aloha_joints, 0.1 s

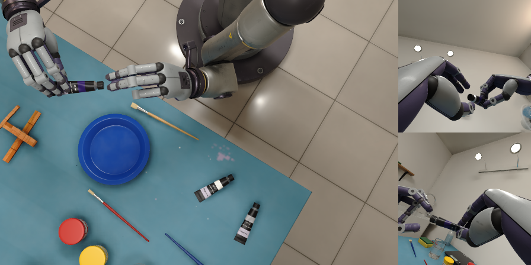R joints -3 57 84 -69 -61 35, 709 16 993, 37 79 -50, 35 38 86, 2, tips 17 38 137, 23 57 137, 5 57 137, -12 55 132. L joints 1 62 110 -43 -111 2, 641 86 976, 74 -67 6, -9 -18 -98, 30, tips 17 -28 137, 25 -74 138, 6 -75 138, -11 -30 88. Camera 716 345 1683, -13 -10 -99, -61 79 0
[0.026, 1.078, 1.928, -0.753, -1.941, 0.027, 0.28, 0.017, -0.028, 0.137, 0.025, -0.074, 0.138, 0.006, -0.075, 0.138, -0.011, -0.030, 0.088, -0.053, 0.990, 1.467, -1.213, -1.063, 0.605, 0.02, 0.017, 0.038, 0.137, 0.023, 0.057, 0.137, 0.005, 0.057, 0.137, -0.012, 0.055, 0.132]

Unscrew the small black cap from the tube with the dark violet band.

[0.128, 1.074, 1.811, -1.109, -1.852, -0.307, 0.28, 0.017, -0.029, 0.136, 0.024, -0.075, 0.138, 0.005, -0.075, 0.137, -0.011, -0.030, 0.088, -0.053, 0.991, 1.466, -1.214, -1.063, 0.606, 0.00, 0.019, 0.064, 0.126, 0.022, 0.041, 0.130, 0.005, 0.054, 0.136, -0.011, 0.051, 0.130]
